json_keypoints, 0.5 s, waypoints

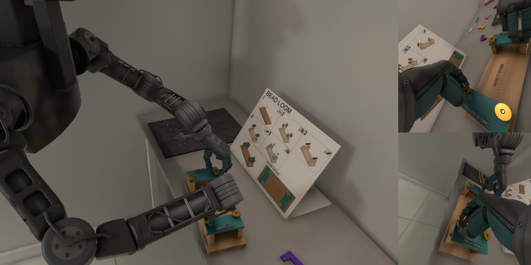R 524 -107 99, 0 -1 -100, -28 96 -1, 18, tips 13 29 125, 25 62 126, 6 62 125, -10 40 62. L 526 110 98, -1 2 -100, -97 24 1, 19, tips 16 -29 124, 24 -63 125, 6 -63 125, -10 -40 62. Base. Camera 586 -791 866, -11 82 -56, 99 14 0
{"right": {"points": [524.8, -105.5, 219.5, 529.8, -125.4, 99.7, 519.0, -88.6, 99.3], "thumb": [13.3, 28.7, 124.5], "index": [24.7, 62.4, 126.0], "middle": [6.2, 61.9, 125.0], "ring": [-10.2, 39.8, 61.5]}, "left": {"points": [526.9, 108.0, 218.2, 507.0, 114.9, 98.5, 544.9, 105.5, 98.0], "thumb": [16.4, -29.1, 123.6], "index": [23.5, -63.2, 124.8], "middle": [6.5, -62.8, 125.0], "ring": [-10.1, -40.5, 62.4]}, "base": [0.0, 0.0, 0.000]}

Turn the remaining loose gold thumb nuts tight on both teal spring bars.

{"right": {"points": [521.9, -106.4, 219.2, 514.4, -114.9, 99.2, 528.9, -96.9, 99.3], "thumb": [17.3, 45.2, 119.5], "index": [22.8, 54.1, 123.0], "middle": [5.7, 56.4, 122.5], "ring": [-10.2, 41.1, 57.3]}, "left": {"points": [525.9, 108.0, 217.1, 520.6, 120.7, 97.3, 529.2, 97.9, 97.0], "thumb": [15.4, -40.9, 120.7], "index": [22.7, -57.8, 123.1], "middle": [6.2, -56.2, 122.9], "ring": [-10.1, -41.6, 57.1]}}
